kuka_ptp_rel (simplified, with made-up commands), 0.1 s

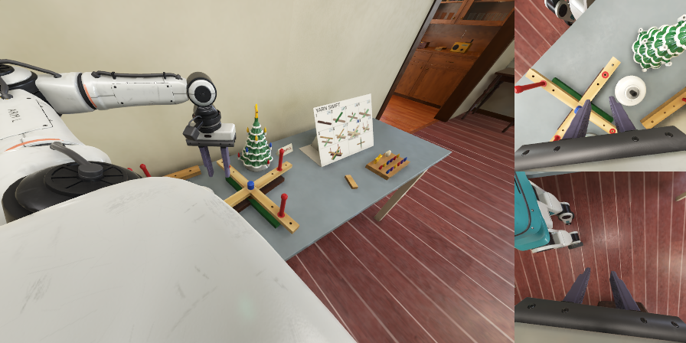R joints 102 72 -66 127 -63 115 -4, 300 -300 364, 0 0 -100, 92 -40 0, 47. L joints 62 107 -63 124 97 -85 67, 279 464 216, 1 -1 -100, -74 67 -1, 44. Torso joints 390. Base. Head 52 43. Camera 122 65 604, 45 57 -68, 78 -62 0

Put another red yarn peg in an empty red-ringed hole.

R: PTP_REL {A1 -0.05, A2 0.08, A3 -0.01, A4 0.12, A5 -0.04, A6 -0.08, A7 0.00}
L: PTP_REL {A1 0.78, A2 3.01, A3 -2.87, A4 -1.52, A5 0.26, A6 1.65, A7 -2.54}
